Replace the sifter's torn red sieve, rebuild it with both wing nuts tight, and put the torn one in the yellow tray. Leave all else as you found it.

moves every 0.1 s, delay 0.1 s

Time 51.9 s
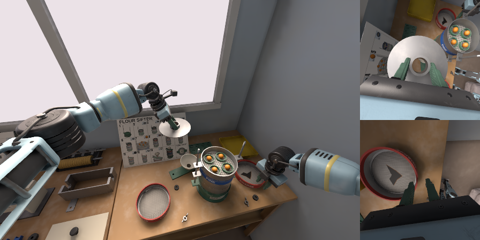C535 R602660332500600501541500409030e631571269 L494599378549587510520500402050e424552309

R461493463500491500500
R460495463500492500500
R459495464499492500500
R457496466499492500500
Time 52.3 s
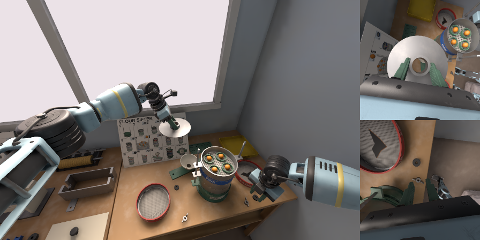C535 R585657316501600501552500415030e634570265 L494599378549587510520500402050e424552309

R456496470500492500500e491505512
R453497473500492500500
R451497479499492501500
R448499485499492501500
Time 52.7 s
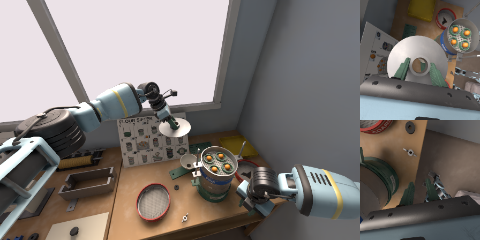C535 R566655303501600501562500422030e630573270 L494599379549587510520500402050e424552309

R447499493500492500500
R446500499500492500500
R446501504500492500500
R447502508500492500500e453510532
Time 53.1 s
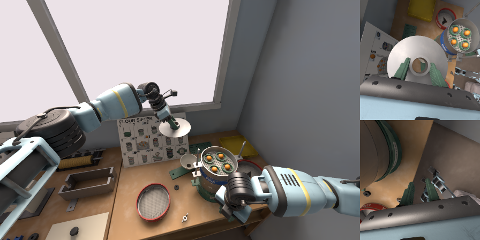C535 R543655299500600500571500430030e616581282 L494599379549587510520500402050e424552309

R447502511500492500500
R447502512500492500500
R447502512500493500500
R447503511500493500500
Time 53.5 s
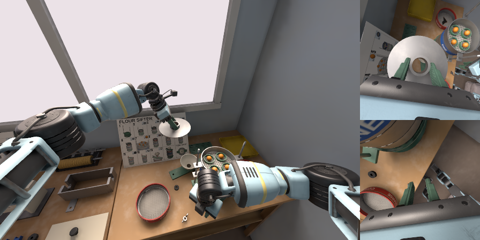C535 R523655303501600500578499437030e595584295 L494599378549587510520500402050e424552309

R447504511500492501500
R449504511500492501500
R453504509500493500500
R463502507501495500500
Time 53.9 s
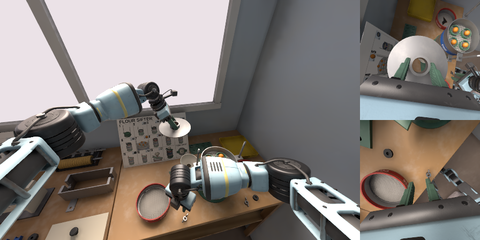C535 R498657308500600499585499448030e573587300 L494599378549587510520500402050e424552309

R476501504501497501500
R489501502
hold
R500500500
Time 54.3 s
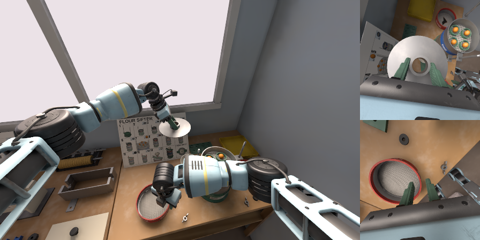C535 R487658310500600500588500452030e562587301 L494599378549587510520500402050e424552309

hold
R500501500
R498508497500499500500
R497516495
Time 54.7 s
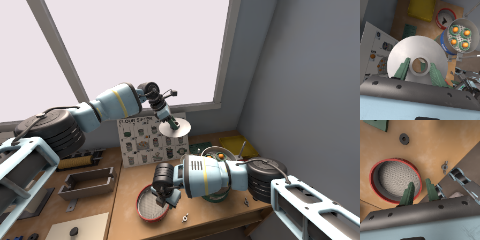C535 R487658310500600500588500452030e562587301 L494599378549587510520500402050e424552309

R498522496
R499524499
R500521500
R500515500
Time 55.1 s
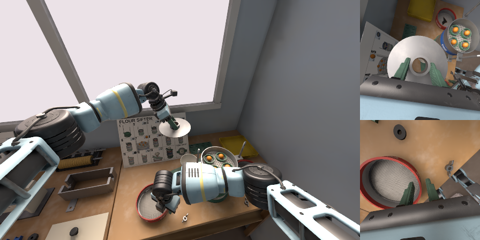C535 R486667309500600500588500453030e559591298 L494599378549587510520500402050e424552309

R500508500
R500503500
hold
R500500500500500500470
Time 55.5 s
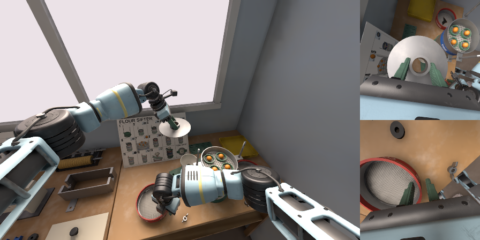C535 R486671309500600500588500453030e559593297 L494599378549587510520500402050e424552309

hold
hold
hold
hold
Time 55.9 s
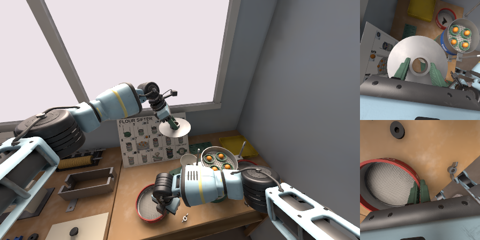C535 R486671309500600500588500453004e559593297 L494599378549587510520500402050e424552309

hold
R500498500
R500488500
R499476500
R495464499500502500500
R494456496500504500500
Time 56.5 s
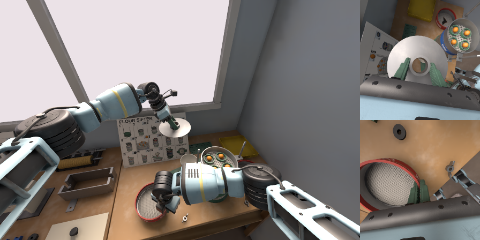C535 R486666309500600500588500453004e559591299 L494599378549587510520500402050e424552309

R501451492500504500500
R513452488500505500500
R524455487500505500500
R531458486500506500500
